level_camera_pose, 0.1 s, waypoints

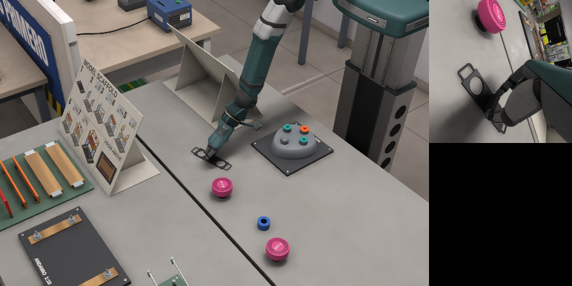R -6 1246 1367, -30 93 20, -57 -1 -82, 18, tips 15 22 124, 15 67 126, 7 44 66. Base. Camera 1269, 0 66 75, 100 0 0
R499811592470593520443499418018t500500500i500500500m500500500 B500500500

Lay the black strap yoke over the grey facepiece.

R499811592480596518434500425004t500506499i501493499
